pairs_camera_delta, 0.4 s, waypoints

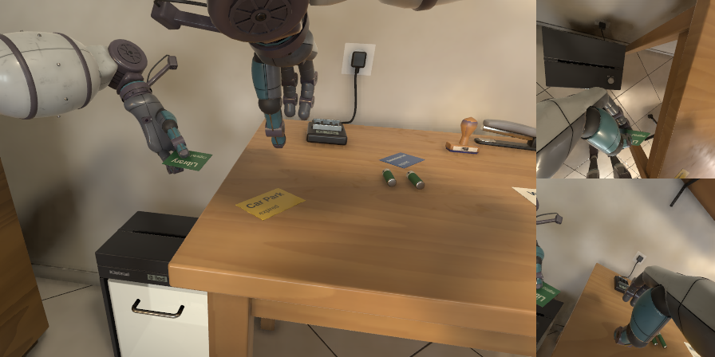R 29 -89 499, 8 72 69, 36 -66 65, 56, tips 21 20 153, 30 96 155, 6 96 154. L -170 -46 661, 58 53 -61, 2 -76 -65, 0, tips 21 -48 153, 30 -64 154, 6 -67 153. Camera 953, 5 -92 -40

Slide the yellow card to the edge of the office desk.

R: position x=+18 y=+44 z=-27 rotation rx=-0.9 ry=+0.1 rz=+0.2 thumb thumb_x=-1 thumb_y=+0 thumb_z=+0 middle middle_x=+0 middle_y=+0 middle_z=+0 | L: position x=-19 y=+23 z=+75 rotation rx=+17.8 ry=+2.1 rz=-1.0 thumb thumb_x=+1 thumb_y=-11 thumb_z=-3 index index_x=+0 index_y=+7 index_z=-3 middle middle_x=+0 middle_y=+4 middle_z=-1
